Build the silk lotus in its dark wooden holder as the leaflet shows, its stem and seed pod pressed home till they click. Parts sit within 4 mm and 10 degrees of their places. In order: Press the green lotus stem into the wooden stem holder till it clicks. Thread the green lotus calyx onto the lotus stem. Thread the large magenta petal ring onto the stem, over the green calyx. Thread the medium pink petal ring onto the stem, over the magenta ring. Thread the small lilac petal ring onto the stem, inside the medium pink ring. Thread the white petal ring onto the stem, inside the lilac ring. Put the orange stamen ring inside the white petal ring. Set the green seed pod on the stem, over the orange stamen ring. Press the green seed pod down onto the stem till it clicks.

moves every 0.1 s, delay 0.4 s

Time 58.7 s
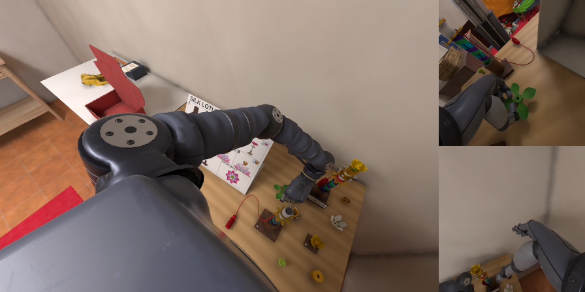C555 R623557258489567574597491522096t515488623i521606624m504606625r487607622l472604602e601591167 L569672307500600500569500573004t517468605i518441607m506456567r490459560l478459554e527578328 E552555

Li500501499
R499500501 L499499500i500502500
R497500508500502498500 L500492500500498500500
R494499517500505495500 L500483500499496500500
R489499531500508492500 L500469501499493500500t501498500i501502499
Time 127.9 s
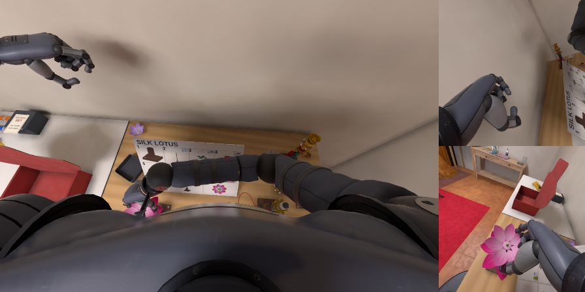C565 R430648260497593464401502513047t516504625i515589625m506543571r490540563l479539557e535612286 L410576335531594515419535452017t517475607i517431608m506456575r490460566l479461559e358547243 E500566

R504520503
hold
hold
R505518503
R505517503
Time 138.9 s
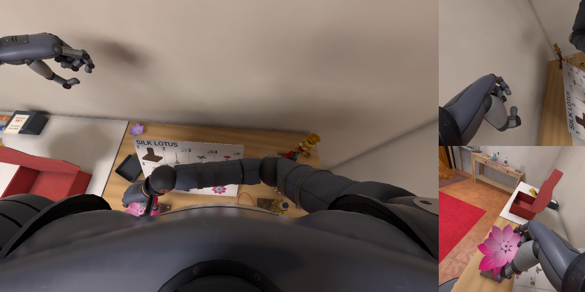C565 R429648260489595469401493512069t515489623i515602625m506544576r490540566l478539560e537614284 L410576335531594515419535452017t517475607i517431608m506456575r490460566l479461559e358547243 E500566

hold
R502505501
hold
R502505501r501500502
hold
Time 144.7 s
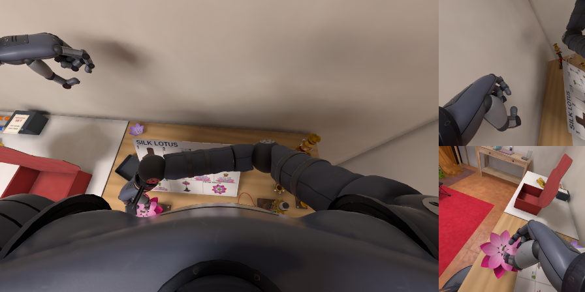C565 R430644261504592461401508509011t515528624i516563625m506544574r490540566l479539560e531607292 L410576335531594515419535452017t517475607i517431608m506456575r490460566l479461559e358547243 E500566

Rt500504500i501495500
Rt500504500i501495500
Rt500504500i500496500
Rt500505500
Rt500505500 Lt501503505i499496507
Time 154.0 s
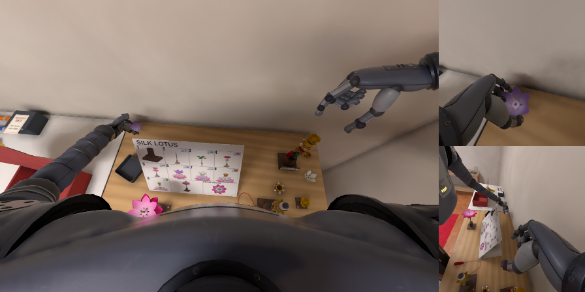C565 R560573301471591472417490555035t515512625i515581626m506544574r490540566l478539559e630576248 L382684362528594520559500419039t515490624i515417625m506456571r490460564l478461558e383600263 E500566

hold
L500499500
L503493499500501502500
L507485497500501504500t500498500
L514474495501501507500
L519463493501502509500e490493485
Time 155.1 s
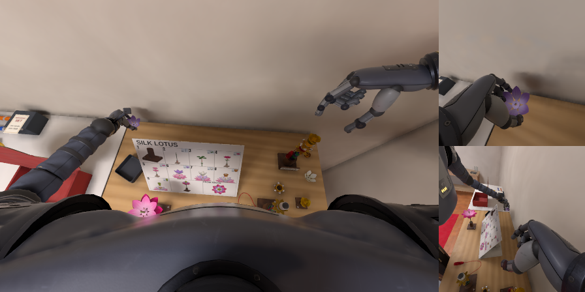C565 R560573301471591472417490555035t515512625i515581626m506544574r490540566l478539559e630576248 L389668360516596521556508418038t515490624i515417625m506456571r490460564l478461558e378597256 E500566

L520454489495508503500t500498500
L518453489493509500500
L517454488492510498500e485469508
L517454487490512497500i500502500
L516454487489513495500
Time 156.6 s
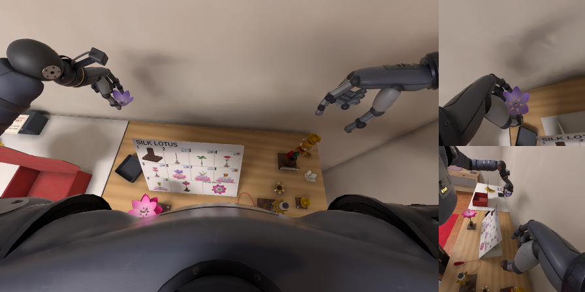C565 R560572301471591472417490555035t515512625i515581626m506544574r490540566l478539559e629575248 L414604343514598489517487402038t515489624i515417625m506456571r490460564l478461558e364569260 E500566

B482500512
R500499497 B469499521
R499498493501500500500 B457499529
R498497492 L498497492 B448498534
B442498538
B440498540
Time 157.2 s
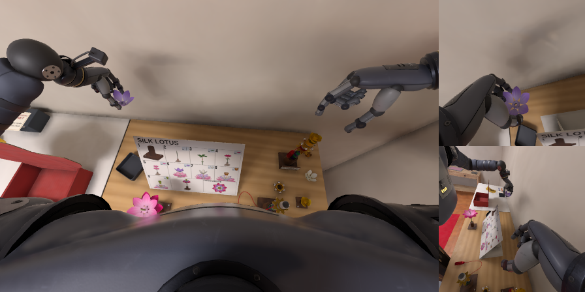C566 R560573301471591471417491555035t515512625i515581626m506544574r490540566l478539559e629575246 L414604342514598489517486402037t515489624i515417625m506456571r490460564l478461558e363569258 E500566

B440498539
B443498538
B448498534
L500500501 B457499528
B468499520
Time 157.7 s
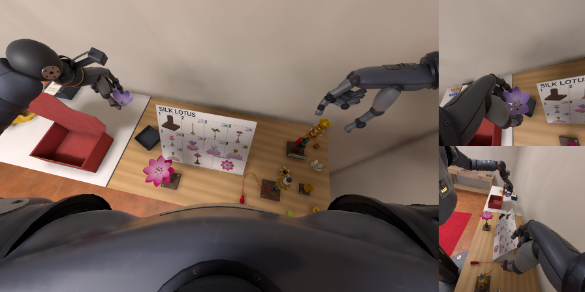C565 R560572302471592472417490555035t515512625i515581626m506544574r490540566l478539559e630575249 L414604343515598489517487402037t515489624i515417625m506456571r490460564l478461558e364569260 E500566

B480499513
R502502506 L502502506
hold
Li500502500
hold
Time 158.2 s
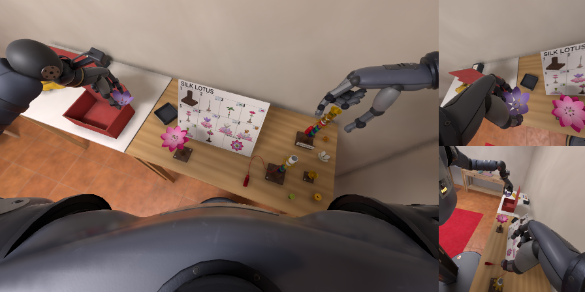C565 R560572302471592473417490555035t515512625i515581626m506544574r490540566l478539559e630576250 L414604343515598490517487402037t515489624i515418625m506456571r490460564l478461558e364569262 E500566

Lt500498500
hold
hold
hold
hold
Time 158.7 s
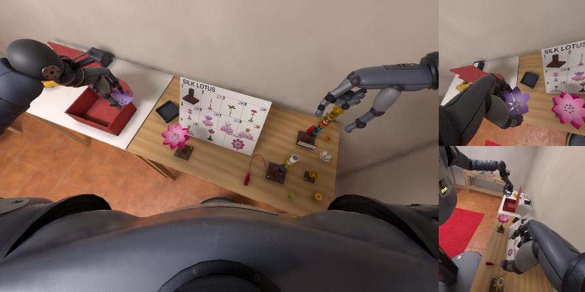C566 R560573301471591472417490555035t515512625i515581626m506544574r490540566l478539559e629576247 L414604342514598489517486402037t515489624i515418625m506456571r490460564l478461558e363569259 E500566

hold
L504505498501502499500
L509512496502505497500
L515522494502509494500
L522531494503512492500
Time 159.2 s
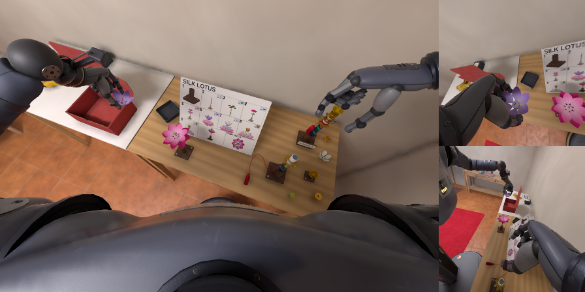C565 R560572301471591472417490555035t515512625i515581626m506544574r490540566l478539559e629576248 L414604343514598489517487402037t515489624i515418625m506456571r490460564l478461558e364569260 E500566

L526536493504513491500
L527538492505514491500
L526537492505514491500
L523534493504513491500
L517525495503510493500
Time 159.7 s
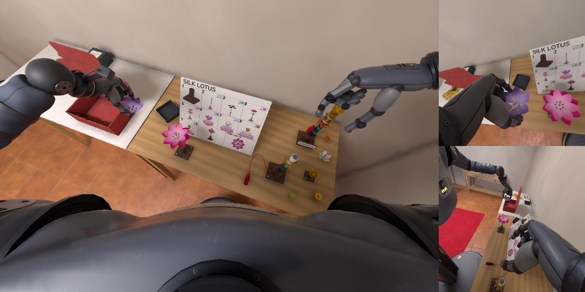C565 R560572302471591472417490555035t515512625i515581626m506544574r490540566l478539559e629576248 L421613341521597490504489401037t515489624i515418625m506456571r490460564l478461558e363571257 E500566

L511515498502506496500
L506507499
hold
hold
hold
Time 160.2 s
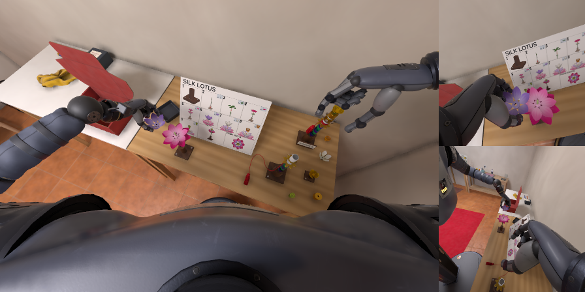C565 R560572302471592472417490555035t515512625i515581626m506544574r490540566l478539559e630576248 L435632337534594491478498402037t515489624i515418625m506456571r490460564l478461558e366579253 E500566

L505500499
L511501497
L521501495500500499500
L528502493
L525505494501500500500
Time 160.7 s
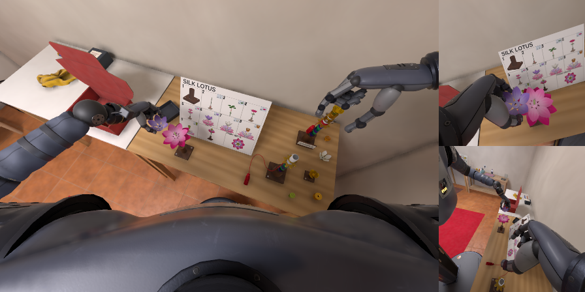C565 R560572302471591472417490555035t515512625i515581626m506544574r490540566l478539559e629576248 L436634337535593491476499403037t515489624i515418625m506456571r490460564l478461558e367580253 E500566

L517507496
L508507498
L502506499
L500504500
hold
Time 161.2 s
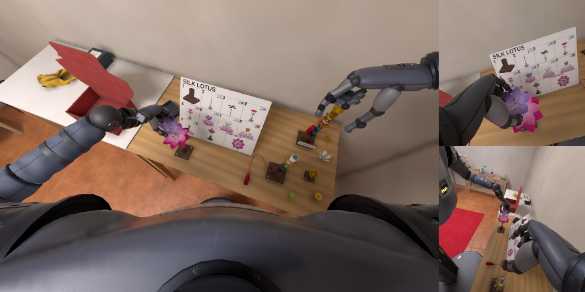C565 R560572301471591472417490555035t515512625i515581626m506544574r490540566l478539559e629576248 L448635334535593491476500403037t515489624i515418625m506456571r490460564l478461558e371588254 E500566

hold
hold
L500500500
L500501500
L500503500499500499500
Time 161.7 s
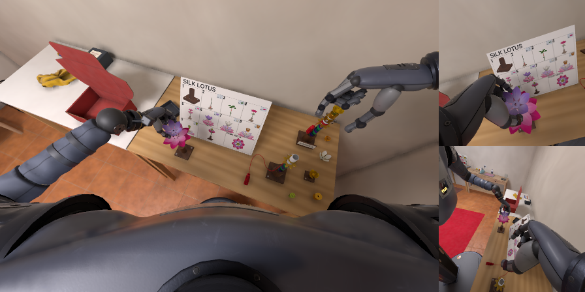C565 R560572301471592472417490555035t515512625i515581626m506544574r490540566l478539559e630576248 L449638334535593491476500403037t515489624i515418625m506456571r490460564l478461558e373590254 E500566

L500504500
L500505500
L500506499t501498500
L500505499
L500503500i500502500
Lt500498500
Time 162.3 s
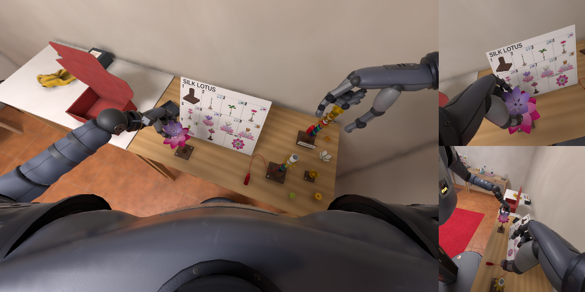C565 R560572301471591472417490555035t515512625i515581626m506544574r490540566l478539559e630576248 L449639334536593491476499403037t515489624i515418625m506456571r490460564l478461558e373591254 E500566

hold
hold
L500501500
L500503500
L500506500
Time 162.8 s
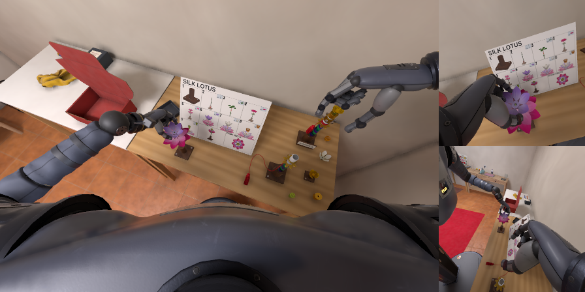C565 R560572301471591472417490555035t515512625i515581626m506544574r490540566l478539559e629576248 L449641334536593491476499403036t516488624i515418625m506456571r490460564l478461558e373592254 E500566

L500508500
L500509500t499498500
L500509500
L500507500
L500504500
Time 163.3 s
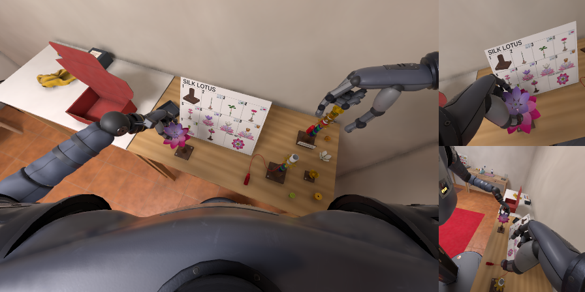C565 R560572302471591472417490555035t515512625i515581626m506544574r490540566l478539559e629576248 L449642334536593491476500403036t516488624i515418625m506456571r490460564l478461558e374592253 E500566

hold
hold
hold
Lt500499500i500501500
Lt500501500i500499500
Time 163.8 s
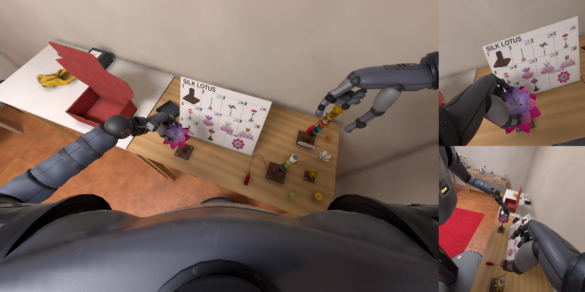C565 R560572301471591472417490555035t515512625i515581626m506544574r490540566l478539559e629576248 L449646334536593491476499403036t515488624i515418625m506456571r490460564l478461558e375594253 E500566

Lt500502500i500498500
Lt500503500i500497500
Lt500504500i500496500
Lt500505500i500495500m500500501r500500501
Lm500500502l500500501
Lr500500502
hold
Lm500500501l501500501
L500498500
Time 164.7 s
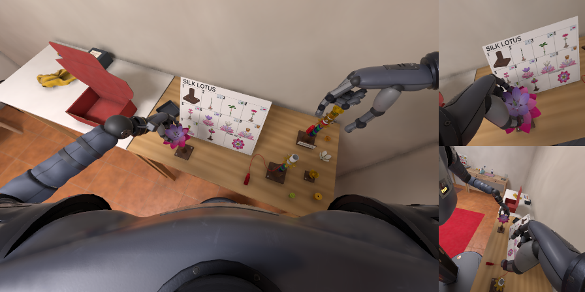C565 R560572301471591472417490555035t515512625i515581626m506544574r490540566l478539559e629576248 L449646334536593491476500403043t514493624i515413626m506456572r490460564l478461558e375594253 E500566

L500495500
L499489500
L498483500
L493479501
L485477504
L481479505
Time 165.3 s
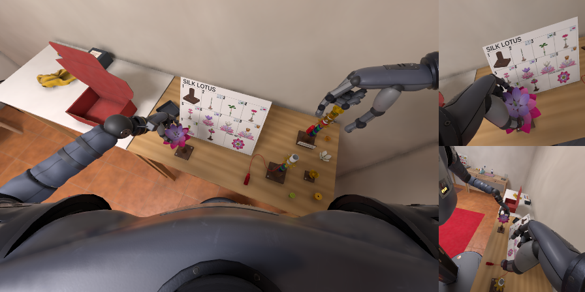C565 R560572301471591472417490555035t515512625i515581626m506544574r490540566l478539559e629576248 L449645334536593491476500403046t515495624i515412625m506456574r490460566l479461559e374593253 E500566

L483484504
L489490503
L496496501
hold
L500500500
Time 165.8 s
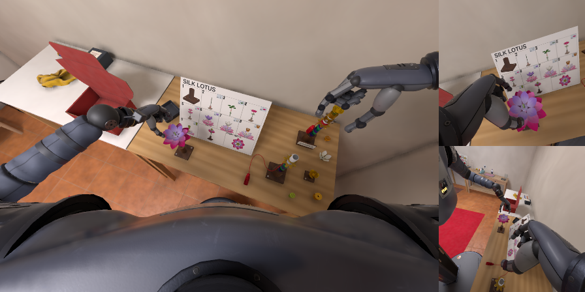C565 R560572302471591472417490555035t515512625i515581626m506544574r490540566l478539559e629576248 L444634335536593491476499403046t515495624i515412625m506456574r490460566l479461559e369585254 E500566

hold
R502503500500501500500 L496501501500500499500
R507509501500504500500 L489503502499500497500
R515519502499508501500 L477506505498500494500
R523530503499513502500 L463509509497500490500
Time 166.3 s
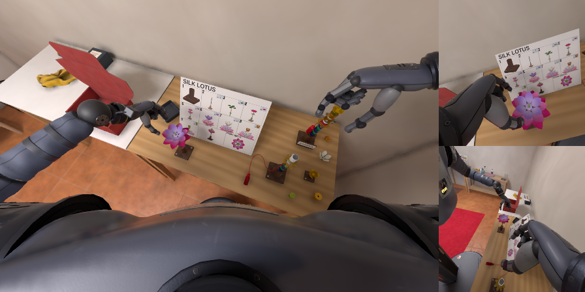C565 R560572301471591472417490555035t515512625i515581626m506544574r490540566l478539559e629576248 L441632336536593491476500403046t515495624i515412625m506456574r490460566l479461559e368582253 E500566

R529537504499516502500 L452511512497499487500
R532540505498517501500 L448511514497498486500
R533542505498518501500 L448511514497499486500
R533543505499518501500 L451512513497500486500
R534543505499518501500 L461510510498499488500
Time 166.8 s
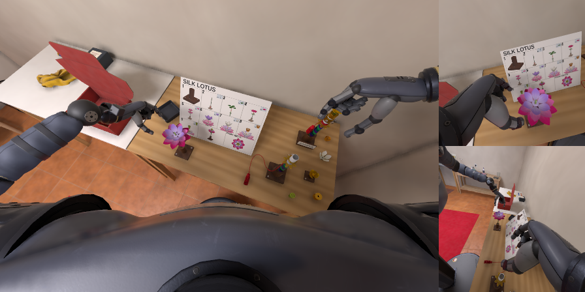C565 R567581303466591475425489565035t515512625i515581626m506544574r490540566l478539559e624587241 L431634338545589488476499403046t515495624i515412625m506456574r490460566l479461559e365578252 E500566

R534543505498518501500 L474506506499499492500
R533543504498518501500 L485503504500500496500
R533542504499518501500
R533542505499518501500 L499500500500500500500
R533542505498518501500
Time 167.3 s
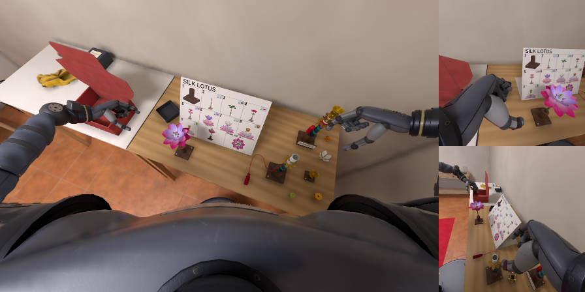C565 R585604306455588486452489587035t515512625i515581626m506544574r490540566l478539559e611601224 L405640345566573485478499402046t515495624i515412625m506456574r490460566l479461559e369585253 E500566

R532542505498518501500
R532542505499518501500
R532542505499518501500
R532542505499519501500
R532542505499519501500
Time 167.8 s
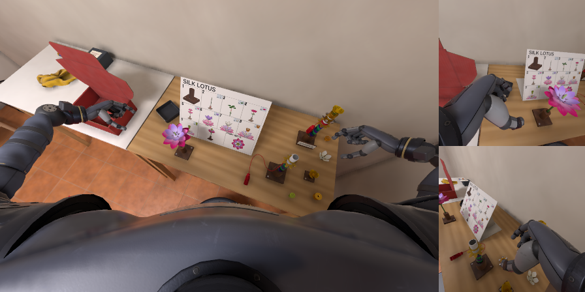C565 R603627309450586499485492598035t515512625i515581626m506544574r490540566l478539559e601608217 L401640346569571485478500402046t515495624i515412625m506456574r490460566l479461559e371587255 E500566

R532541505498518501500
R532541506498518501500
R532541506499519501500
R532541506499518501500
R531539506498517501500
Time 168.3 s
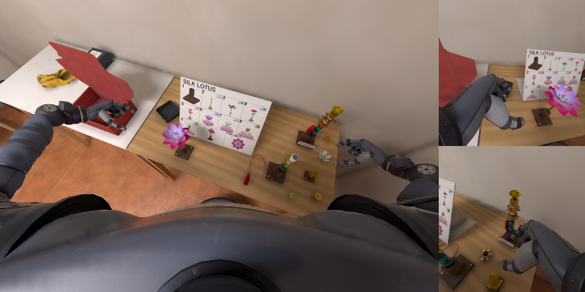C565 R621651312449585515520495598035t515512625i515581626m506544574r490540566l478539559e594613219 L401640346569571485478500402046t515495624i515412625m506456574r490460566l479461559e371587255 E500566

R526532505499515500500
R517521504499511500500
R509511502499506500500
R504503501
hold
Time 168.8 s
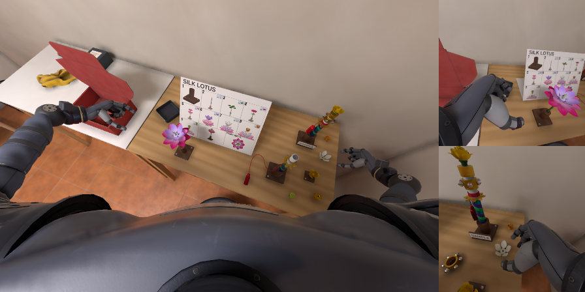C565 R639674315453584528551499586035t515512625i515581626m506544574r490540566l478539559e592617230 L401640346569571485478500402046t515495624i515412625m506456574r490460566l479461559e371587255 E500566

hold
hold
R497502503
R492505506
R486508510501500500500
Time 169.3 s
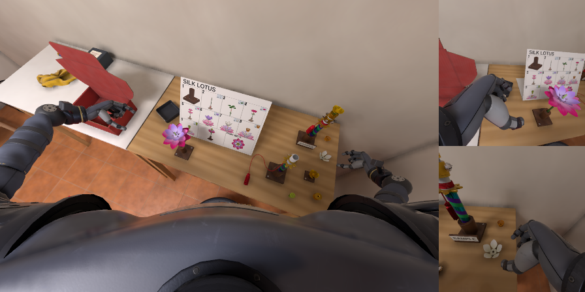C565 R644681316456584532560500580035t515512625i515581626m506544574r490540566l478539559e592617234 L401640346569571485478500402046t515495624i515412625m506456574r490460566l479461559e371587255 E500566

R482511513
R483514512
R488516509
R494517504
R498516502 L501500500
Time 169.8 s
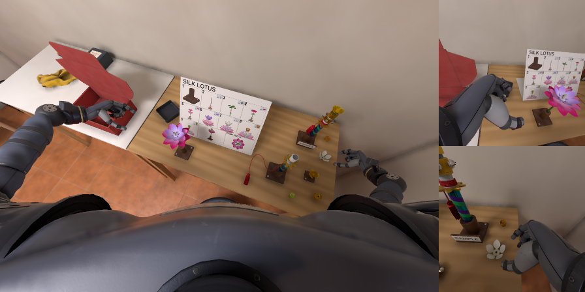C565 R640683318456584533560500580035t515512625i515581626m506544574r490540566l478539559e590618235 L401640346569571485478500402046t515495624i515412625m506456574r490460566l479461559e371587255 E500566

R500512500
R501507500
hold
hold
hold
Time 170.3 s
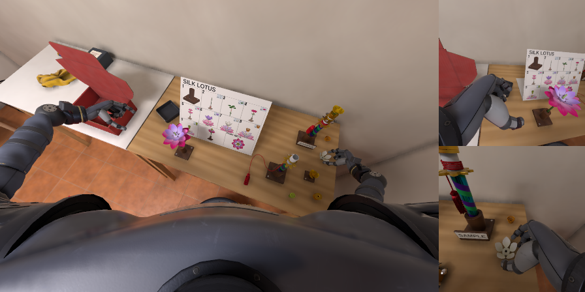C565 R635691322456584533560500580035t515512625i515581626m506544574r490540566l478539559e587620240 L402641346569571485478500402046t515495624i515412625m506456574r490460566l479461559e371587255 E500566

Rt500506500i500495500
hold
Rt500506500i500495500
Rt500504500i500494500
Rt500504500i500494500
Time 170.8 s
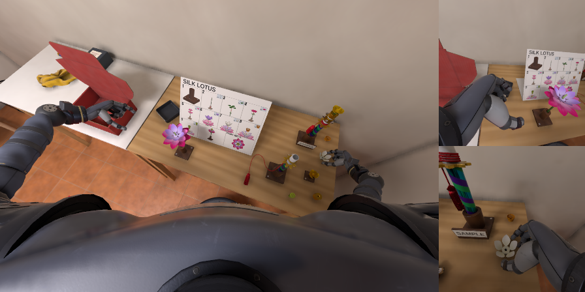C565 R635693322457584533560500580035t515513625i515581626m506544574r490540566l478539559e588620242 L402641346569571485478500402046t515495624i515412625m506456574r490460566l479461559e371587255 E500566

Rt500504500i500494500
Rt500502499i500498499m500500499
Rt500501499r500501499l501500499
R500499500m500500498
R500498500r500500499
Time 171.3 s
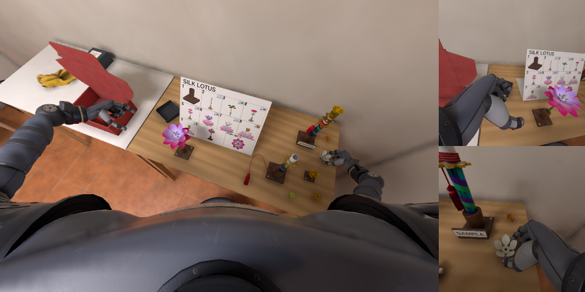C565 R635693322457584533560500580024t515519625i515573626m506543574r490540566l478539559e588620242 L402641346569571485478500402046t515495624i515412625m506456574r490460566l479461559e371587255 E500566

R499495500r500500499l500501499
R499490499
R500485499
R500480500
R500480500m500500499
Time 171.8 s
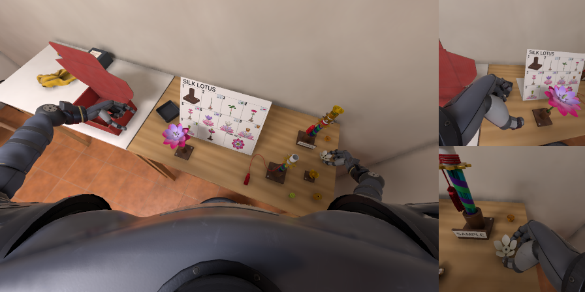C565 R635692322457584533560500580024t515519624i515573625m506544572r490540565l479539558e587620241 L402641346569571485478500402046t515495624i515412625m506456574r490460566l479461559e371587255 E500566

R500485500
R500492500
hold
R500499500
hold
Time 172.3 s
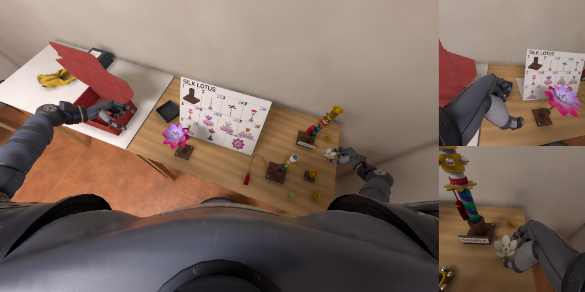C565 R635683322457584533560500580024t515519624i515573625m506544572r490541564l479540558e587620236 L402641346569571485478500402046t515495624i515412625m506456574r490460566l479461559e371587255 E500566

R500500500
R497497500
R492492501499498500500
R483484502499494501500
R472474502498491502500
R465467503498489502500
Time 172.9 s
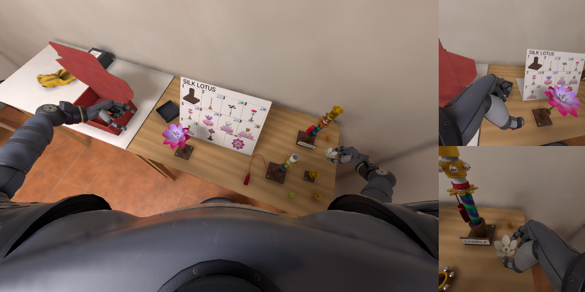C565 R635682322457584533560500580024t515519624i515573625m506543571r490541564l479540558e587620235 L402641346569571485478500402046t515495624i515412625m506456574r490460566l479461559e371587255 E500566

R462464503498488502500
R462463504498488503500
R462463504497488503500
R462463504497488503500e504498498
R462463504498488503500
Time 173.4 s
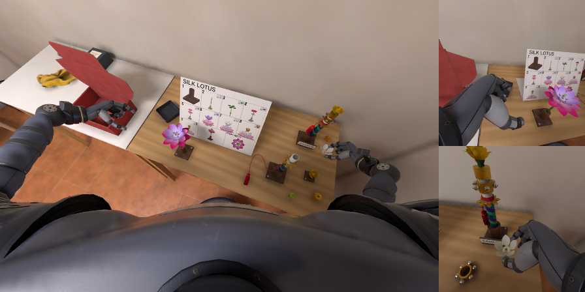C565 R623671323452584525550503587024t515519624i515573625m506543571r490541564l479540558e586619228 L402641346569571485478500402046t515495624i515412625m506456574r490460566l479461559e371587255 E500566

R462463504498488502500
R461463504498487502500
R462463504498487503500
R462463504498488503500
R462463504497488503500
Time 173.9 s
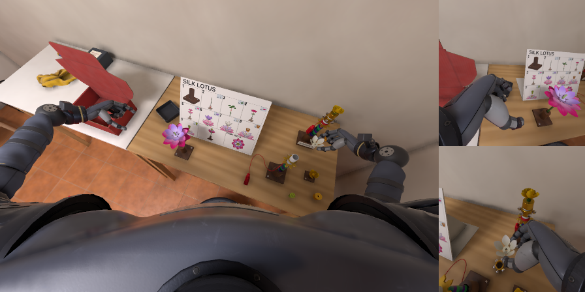C565 R601650325444582509529509595024t515520624i515573625m506543571r490541564l479540558e588618225 L402640346569571485478500402046t515495624i515412625m506456574r490460566l479461559e371587255 E500566

R461463505497488503500
R461465505498488503500
R460468504498488502500e504498530
R459473504499488502500e500500531
R457479505499488503500e497501530
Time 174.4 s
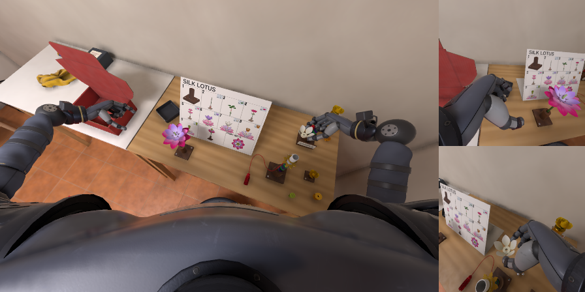C565 R579629326441580492505514599024t515520624i515573625m506543571r490541564l479540558e595616232 L402640346569571485478500402046t515495624i515412625m506456574r490460566l479461559e371587255 E500566

R456487505500488503500e492502529
R455494505501489502500e487504526
R453501505501489502500e483505523
R451507506502489502500e479506520
R450512506503489502500e476507517
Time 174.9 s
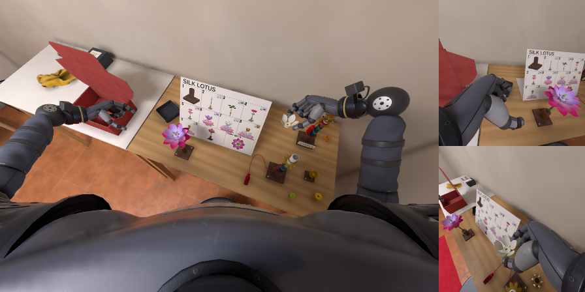C565 R556613328441577476482517597023t515520624i515573625m506543571r490541564l479540558e597615249 L402641346569571485478500402046t515495624i515412625m506456574r490460566l479461559e371587255 E500566

R449515506503489502500e474508515
R449516506503489502500
R449517506503489502500
R449518505503489502500
R449517505504489502500
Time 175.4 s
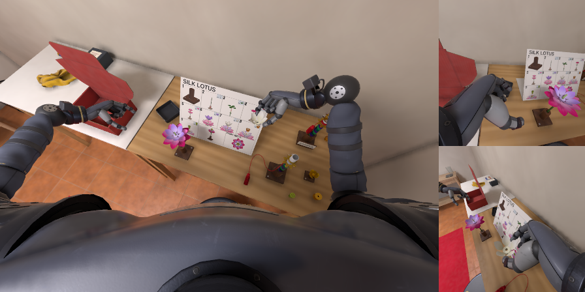C565 R530615330446576465460513591023t515520624i515573625m506543571r490541564l479540558e587618261 L402641346569571485478500402046t515495624i515412625m506456574r490460566l479461559e371587255 E500566

R449516506504489502500e476499518
R449517506503489501500e487492525
R451517506503489501500e495487530
R453516506503490502500e494484532
R461514505502492502500e491487525
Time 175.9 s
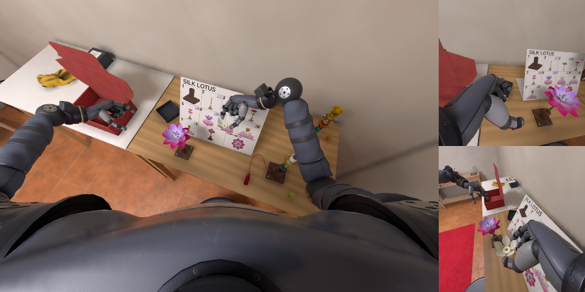C565 R501624333452577458441507580023t515520624i515573625m506543571r490541564l479540558e572620270 L402641346569571485478500402046t515495624i515412625m506456574r490460566l479461559e371587255 E500566

R474510504502495501500e488493515
R486505502501498501500
R495501500
hold
hold
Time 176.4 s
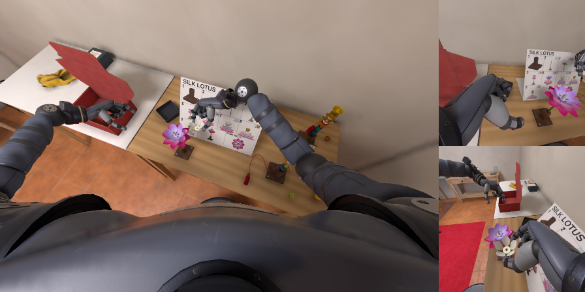C565 R475633336459578452425502566023t515520624i515572625m506543571r490541564l479540558e565614286 L402641346569571485478500402046t515495624i515412625m506456574r490460566l479461559e371587255 E500566

hold
R495500500
R489500500500500501500
R480501500499500502500
R473502500498500502500
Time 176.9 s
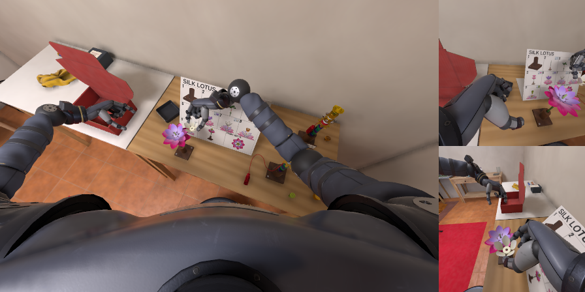C565 R471634337460578452424501565023t515520624i515572625m506543571r490541564l479540558e562613288 L402640346569571485478500402046t515495624i515412625m506456574r490460566l479461559e371587255 E500566

R469501500498500502500
R469502500498500502500
R476505499498500501500
R486507499
R494507500
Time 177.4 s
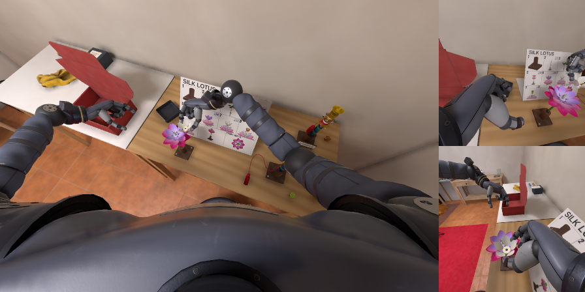C565 R463635337458576451424500565023t515520624i515572625m506543571r490541564l479540558e556613289 L402640346569571485478500402046t515495624i515412625m506456574r490460566l479461559e371587255 E500566

R499506500
R501503500500500501500
hold
hold
hold
